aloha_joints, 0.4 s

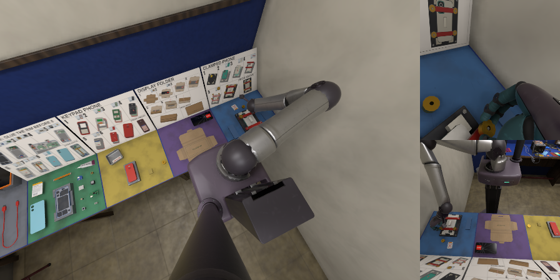R joints 78 81 37 100 34 -48 -52, 395 -386 56, 2 -3 -100, 39 -92 4, 16, tips 12 31 124, 24 60 125, 7 64 125, -10 42 56, -22 42 51. Torso joints 874. Base. Camera -6 130 932, 33 -14 -93, -39 -92 0
[1.365, 1.419, 0.645, 1.740, 0.586, -0.835, -0.903, 0.16, 0.012, 0.031, 0.124, 0.024, 0.060, 0.125, 0.007, 0.064, 0.125, -0.010, 0.042, 0.056, -0.022, 0.042, 0.051, 0.874, 0.000, 0.000, 0.000]

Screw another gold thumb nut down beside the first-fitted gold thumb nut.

[1.228, 1.510, 0.775, 1.557, 1.075, -1.246, -0.678, 0.01, 0.017, 0.058, 0.113, 0.022, 0.048, 0.120, 0.005, 0.051, 0.119, -0.010, 0.042, 0.056, -0.021, 0.042, 0.051, 0.875, 0.000, 0.000, 0.000]
